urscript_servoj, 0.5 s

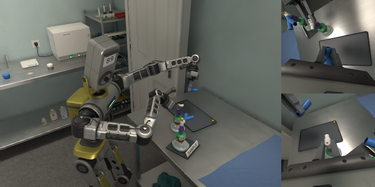R joints 79 -11 -79 87 -144 71 56, 448 246 181, 58 53 -62, 67 -75 -1, 19. L joints 95 54 -75 48 111 -113 22, 494 399 223, -9 -50 -86, -33 83 -45, 21. Torso joints 452. Base. Camera 581 -961 981, -26 82 -51, 96 28 -3
servoj([1.3721, -0.1874, -1.3758, 1.5182, -2.5128, 1.2344, 0.9857]) # right
rq_move(210) # right
servoj([1.6578, 0.9408, -1.3105, 0.8452, 1.9394, -1.9646, 0.3799]) # left
rq_move(207) # left
set_torso([0.452])
set_base([0.000, 0.000, 0.0000])

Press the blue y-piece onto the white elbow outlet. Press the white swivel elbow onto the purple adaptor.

servoj([1.3851, -0.1862, -1.3853, 1.5184, -2.5033, 1.2289, 0.9961]) # right
rq_move(255) # right
servoj([1.6791, 0.8149, -1.4633, 1.2329, 1.7972, -1.8421, 1.1896]) # left
rq_move(254) # left
set_torso([0.451])
set_base([0.000, 0.000, -0.0001])
